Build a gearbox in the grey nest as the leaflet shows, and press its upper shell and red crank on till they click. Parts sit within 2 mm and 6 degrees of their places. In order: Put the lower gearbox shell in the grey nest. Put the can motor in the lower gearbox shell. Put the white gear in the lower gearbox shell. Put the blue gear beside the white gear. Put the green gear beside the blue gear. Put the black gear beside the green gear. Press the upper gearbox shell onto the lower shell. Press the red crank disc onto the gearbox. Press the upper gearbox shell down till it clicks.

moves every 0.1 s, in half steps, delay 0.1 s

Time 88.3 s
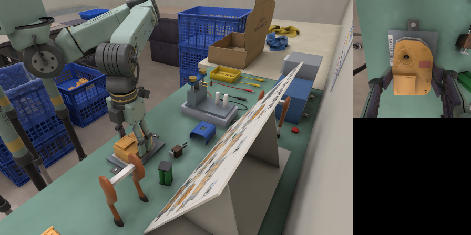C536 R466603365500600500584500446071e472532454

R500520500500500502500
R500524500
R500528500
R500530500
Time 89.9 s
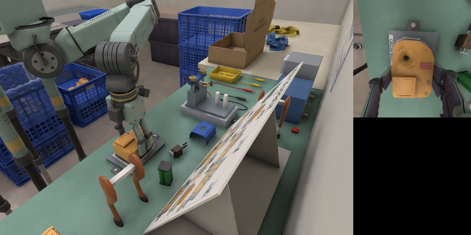C536 R466602365500600500584500446071e471531454

R500512500
R500520500
R500514500
R500506500498500500516
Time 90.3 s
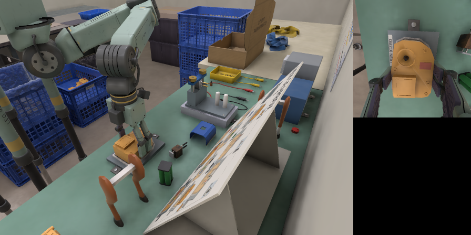C536 R466605365500600501584500446071e472532454

hold
hold
hold
hold
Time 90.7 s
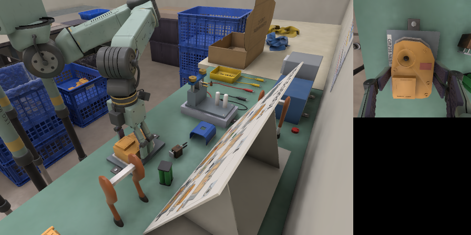C536 R466605365500600500584500446087e472532454

hold
hold
hold
R500478500500502500500e498498502
R500458500500506500500
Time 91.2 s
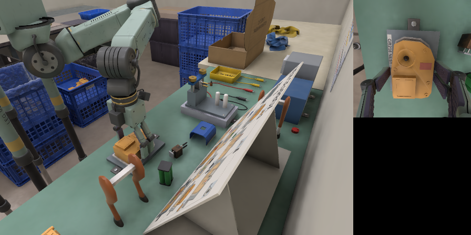C536 R466603365500600499584500445087e471532455

R502458500500516498500
R502466502500526496460
R502470502500532494460
R502472500500534494460
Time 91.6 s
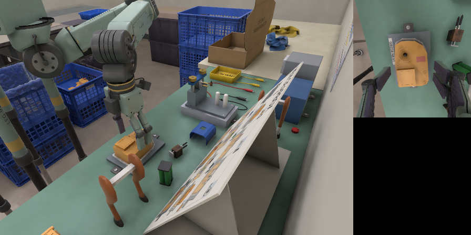C536 R466595365503600499573497431080e470529456

R500474500500534496460
R502476502500534496462
R504476502500536494500
R504478502500536494500
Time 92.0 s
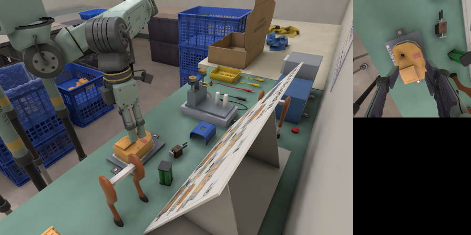C536 R467589365506600498552495414045e469529457

R502478502502534494500e502508502
R504478504502532494500e500504502
R506478504502534494500e498500504
R506478506502534494500e498502506
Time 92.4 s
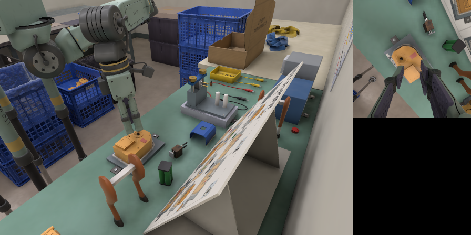C536 R468584366510599497527494404034e469530458

R508478506504534494500
R510480508504532494500
R512480512504534494500
R514482514504534494500
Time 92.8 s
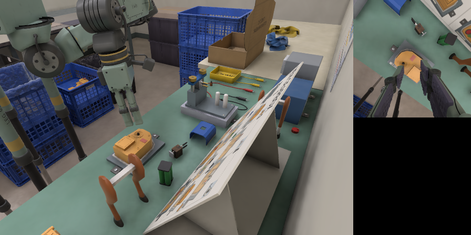C536 R470579368514599496501496400034e468530460

R516484514504530494500
R516486514504526496500
R512488512504520496500
R510492508504514496500
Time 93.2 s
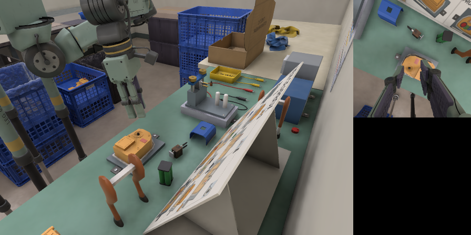C536 R473576371516599496481499402034e467531462

R506496504502508498500
hold
hold
hold
B501502499
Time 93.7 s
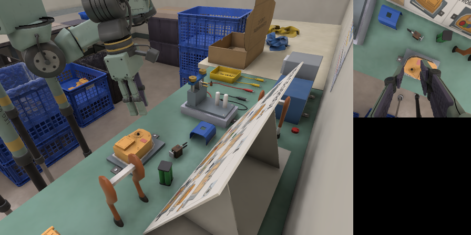C536 R474576371517598496478500403034e467531463

B503505496
B505510492
B508516488
B511521485
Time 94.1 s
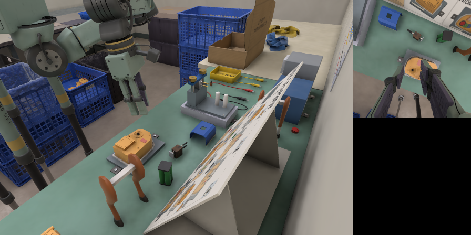C536 R475576372517598496475500403034e470531464

B514526482
B516530478
B518533475
B520536473
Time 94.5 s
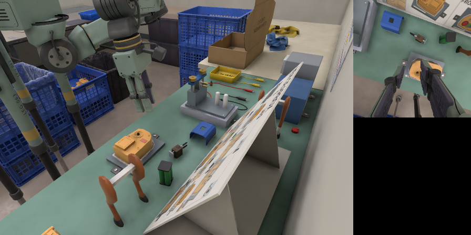C536 R479576376517598495469500405034e481531467

B521538472
B522539471
B523541469
B523541469
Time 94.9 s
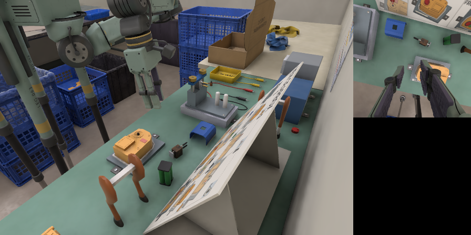C536 R485576380516598493461500408034e495531471

B522540470
B521539470
B520537472
B519535474
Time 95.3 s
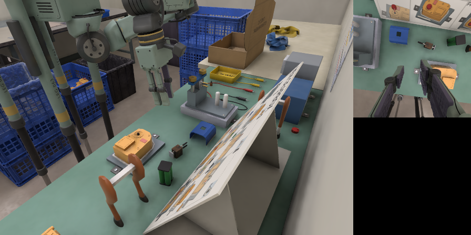C536 R491576383515598492453500412034e509531473

B518532476
B516528479
B513524482
B510519486
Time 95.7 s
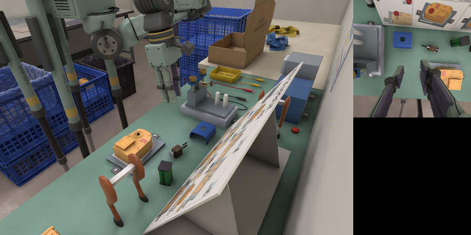C536 R496576385515598491447500415034e520531473

B507514489
B504508494
hold
hold
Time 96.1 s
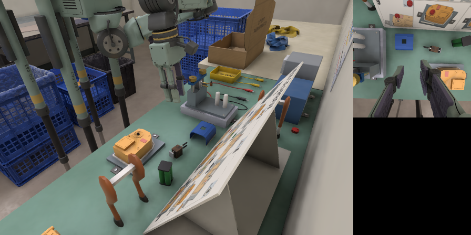C536 R498576386515598490445500417034e524531474

hold
hold
hold
R514494510502510498500
R530488520504520496500
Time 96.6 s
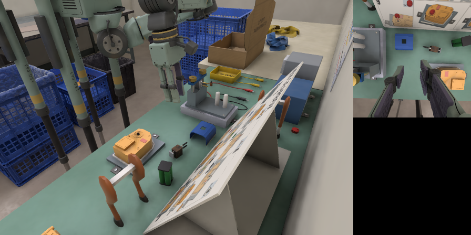C536 R498576386515598491444500417034e523532474

R546484532504530494500e490504542
R556480540506538492500e480488562
R566476548506544488500e478494566
R574474550506548486500e480510566
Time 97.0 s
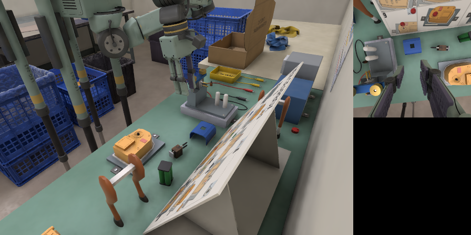C536 R509572394518598490426507433034e520531487

R578478544506550488500e474500564
R580484538508548488500e476500556
R580488532508548488500
R580496524510550490500
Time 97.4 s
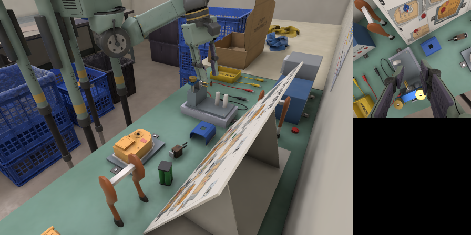C536 R526567403522597487408517466034e516534498

R580500518510550490500
R580504514510550490500
R582506508510550490500
R586512504508550488500
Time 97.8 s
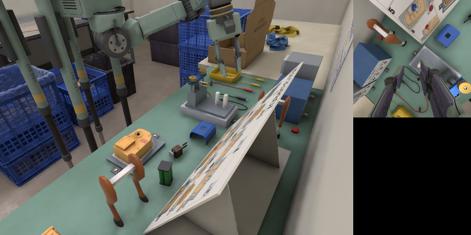C536 R544567407523596486403524503034e516539500

R592522492508548490500
R598534478508542492500
R598548460508530496500
R592558448508520498500
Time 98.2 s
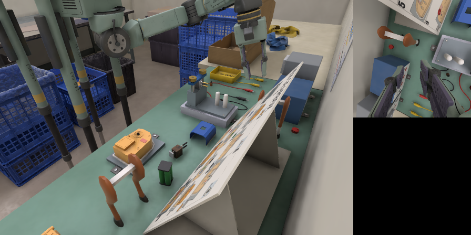C536 R565573405523596484411528536034e521544493

R588566440508514500500
R582566440508510500500
R568564448508508502500
R552560460506504502500
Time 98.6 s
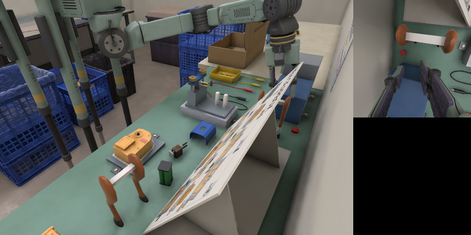C536 R584587393520597488415523547034e527548474

R536550470502502502500
R520534480
R508516490500500500500
R502506496
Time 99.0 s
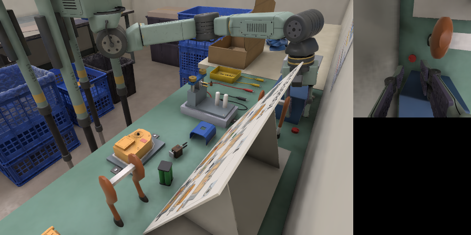C536 R591597388517598489415520549034e528551467

hold
hold
R502510498502496504496
R504522496506494510500
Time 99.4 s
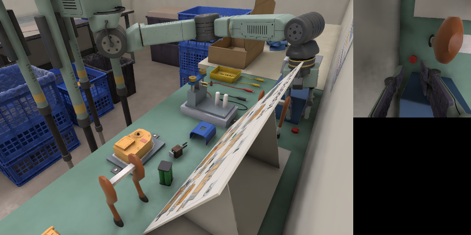C536 R591598388516598490414519548032e528551466

R506532494508494512500
R506536494506494510500
R504538496
R502534498
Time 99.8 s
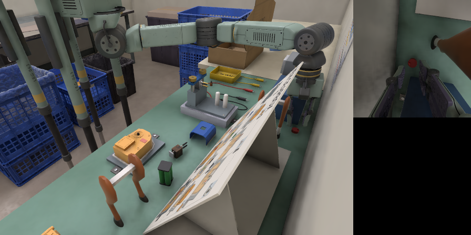C536 R592605386510599495411511545030e529554458

R502524498500498500500
R500514498
R494504502502500504500
R490500506504500508500
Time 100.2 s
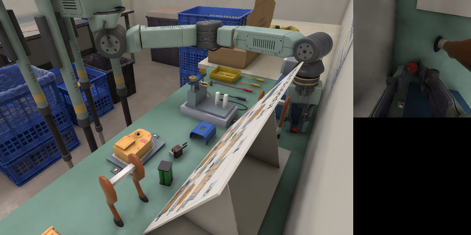C536 R592609386508600496411509545030e529556458

R488500506504500510500
R488500508506500510500
R490500506504500508500
R492500502502500504500
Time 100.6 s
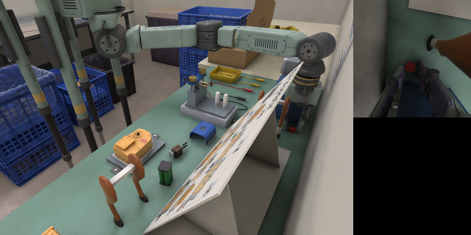C536 R589609388501600499411502545030e529555456

R496500502502500502500
hold
hold
R500500500500500500483
hold
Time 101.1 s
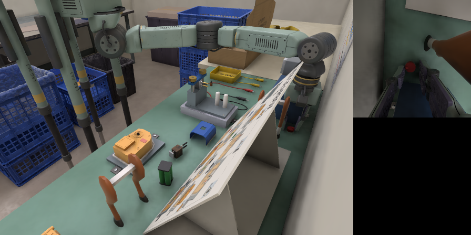C536 R589609388500600500411500545030e529555455

hold
hold
hold
hold
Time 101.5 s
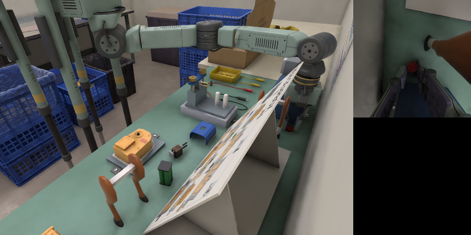C536 R589609388500600500411500545021e529555455

hold
hold
hold
hold
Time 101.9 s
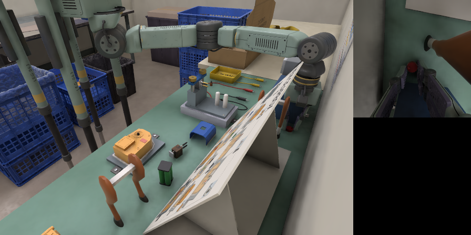C536 R589609388500600500411500545021e529555455

R500478500500502498500
R498452502498502496500
R494426504496502494500e500472518
R486412510496502494500e496466530
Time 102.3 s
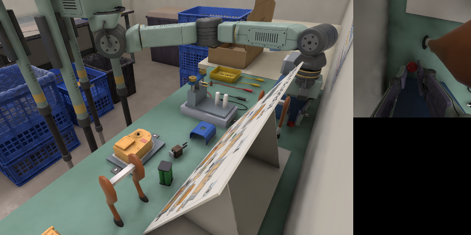C536 R588600389503600498411504546021e529551458

R466404524496504492500e494458556
R446408538494506488500e490464584
R430418550492508488500e482472604
R418430556492510488500e474482612
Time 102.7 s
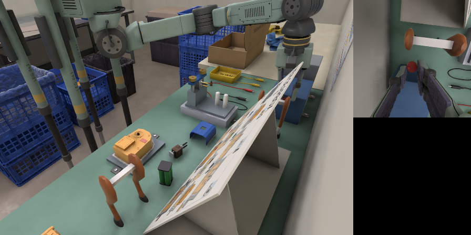C536 R577580396513599493414514549021e526543475

R410440554492512490500
R402446546494516492500e462462590
R394458530500526496500e464456566
R384470516506536500500
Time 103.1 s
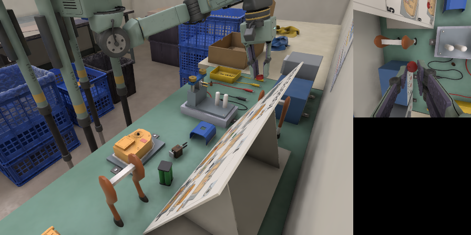C536 R556568406520597487423523559021e518537495

R378482502510542502500
R376488492510546502500e482462510
R378494484510548502500e486458498
R382500476510548502500
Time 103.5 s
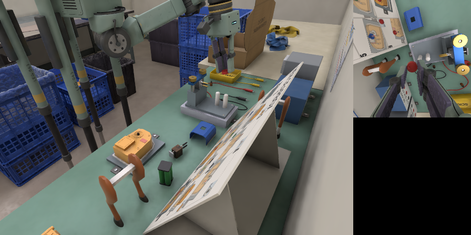C536 R530565405516598489447518583021e514530498

R386506464510550504500
R394512458508552506500
R404514452506552508500
R408518446506550508500
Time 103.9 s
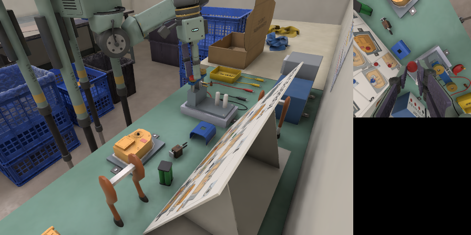C536 R506567396510599490482512598021e519529488

R412520444508550506500
R414522446508550504500
R412526446508550504500
R414532444508550504500
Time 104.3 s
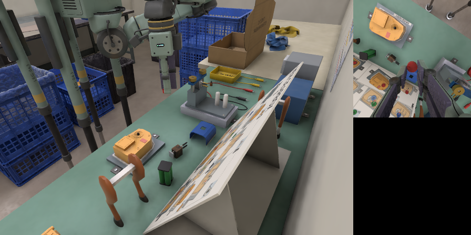C536 R487572384504600494519505598021e523528467

R418550444506546504500
R426566450506540502500
R448572464504528502500
R470570478502518502500
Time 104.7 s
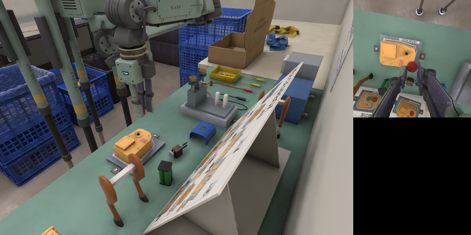C536 R472585373501600499547500588021e524532446

R486554488500512502500
R496534494500506500500
R500516498500502500500
hold
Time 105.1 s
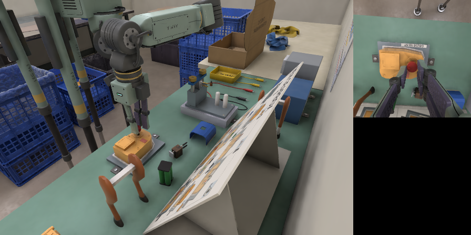C536 R470594372501600500552500585021e525537443

hold
hold
R500506500500504500500
R500514500500506500500
R500518500500504500500
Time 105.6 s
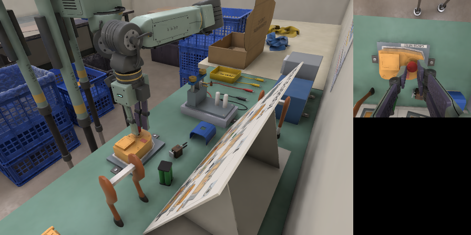C536 R470594372500600500554500584021e525538443

R500516502500502500500
R500510502
hold
hold
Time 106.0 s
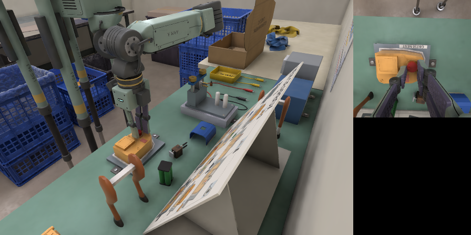C536 R470597372500600500555500583021e525539443

R500506500
R500510500
R500512500
R500516498
R502516500
R502518500
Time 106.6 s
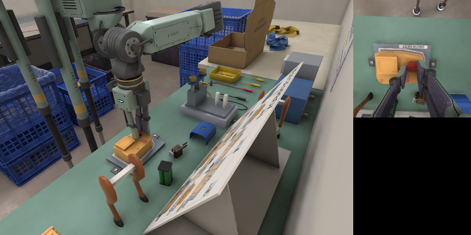C536 R470598372500600500555500583021e526539443

R500520500502500500500
R500522500
R500524500
R502526500
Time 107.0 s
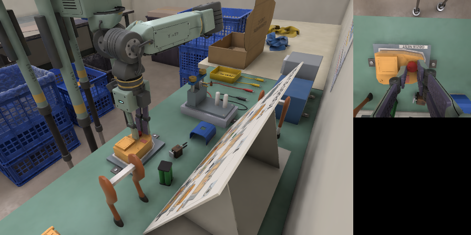C536 R470598372500600500555500583021e526539442

R502528500
R502530500
hold
hold
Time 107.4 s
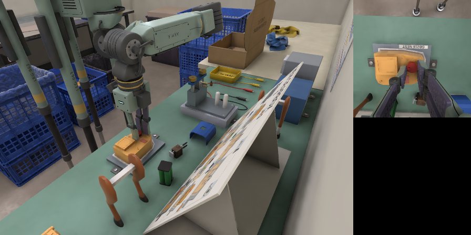C536 R470599372500600500555500583021e526540442

R500518500
R500508502
R500500502
R500494502498500500500
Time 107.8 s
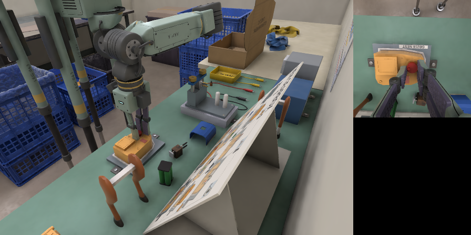C536 R470598372500600500555500583021e525539443

R500490500
R500488498
hold
R500498500
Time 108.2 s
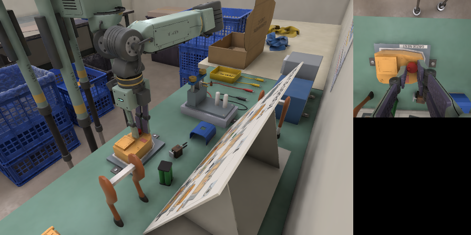C536 R470596372500600500555500583021e525538443

hold
hold
R500512500
R500520500
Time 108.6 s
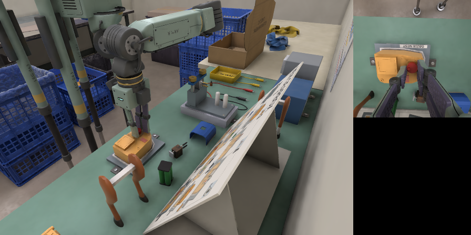C536 R470596372500600500555500583021e525539443

R500514500
R500506500500500500510
R500506500500500500506
hold
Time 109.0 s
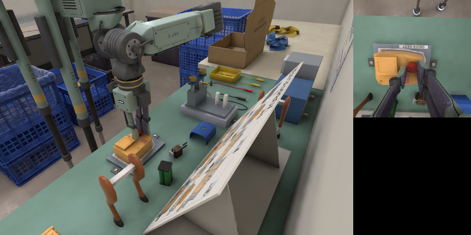C536 R470598372500600500555500583023e526539443

hold
hold
hold
R502482502498496498500
R502458500496490498523
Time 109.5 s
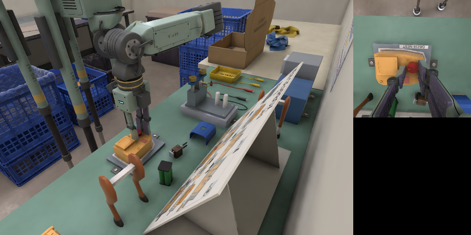C536 R470598372500600499555500584027e525538443

R500442500490480496500
R500440500484472496500
R500440498480470496500
R500442498480470498500
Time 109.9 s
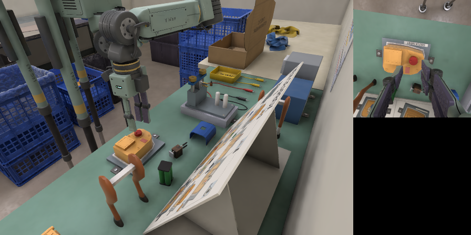C536 R470586372504599490541507591046e524531448

R500444500482470500500
R500448502484472500500
R498460506486478500500
R496476508490486500500
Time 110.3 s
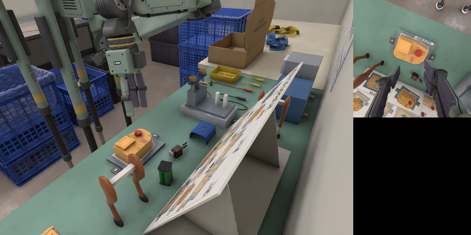C536 R470574372508597478521519596050e522525454

R498488506
R500498502500498500500
hold
hold
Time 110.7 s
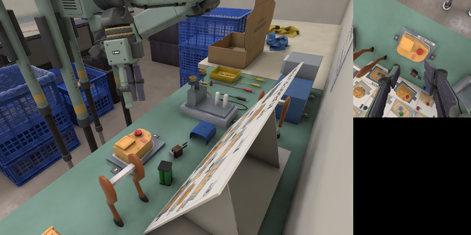C536 R469571373509597476516523596050e522524456

hold
hold
hold
hold
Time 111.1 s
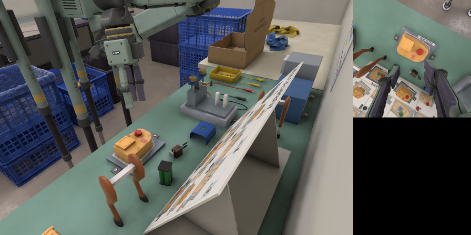C536 R469572373509597476516522596050e522524456

hold
hold
